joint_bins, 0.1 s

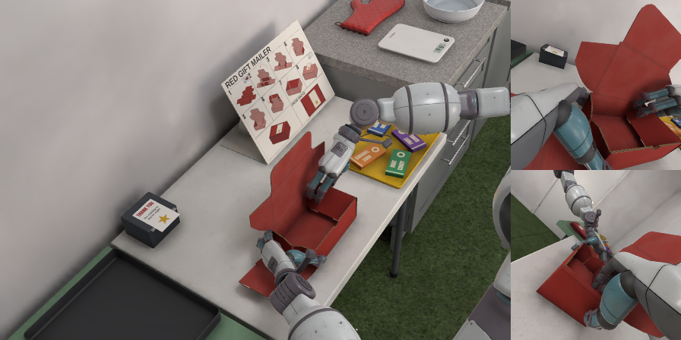R joints 43 40 -46 90 96 -50 -79, 649 -96 70, 24 31 -92, -1 95 31, 48, tips 21 17 154, 30 85 155, 6 87 155. L joints 22 38 -34 96 74 -24 26, 617 89 41, 1 -83 -55, -100 -1 0, 119, tips 20 19 148, 29 -138 147, 7 -135 152. Torso joints 540. Base. Camera 22 942 1338, 46 -56 -69, -81 -58 -8

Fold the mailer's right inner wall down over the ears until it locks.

132 128 122 131 112 127 140 92 128 128 128 128 126 128 128 127 128 128 128 128 128 128 128 128 255 128 128 128 128 128 128 128 128 128 128 128 128 128
